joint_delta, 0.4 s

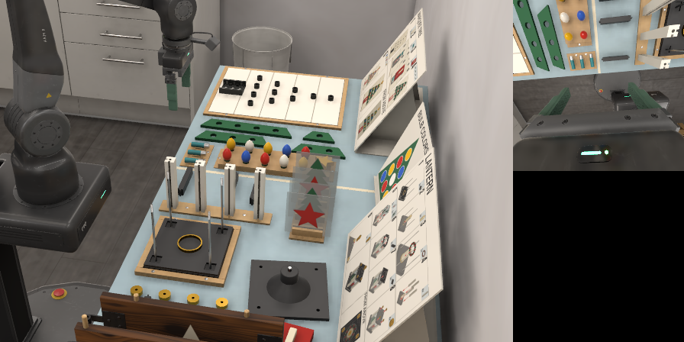R joints -45 11 105 0 65 45, 342 191 222, 0 0 -100, 0 -100 0, 110. Torso joints 433. Base. Camera 764 -1254 1041, -13 81 -57, 98 17 2

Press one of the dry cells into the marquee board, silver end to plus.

R459628506504364537460 B500500500
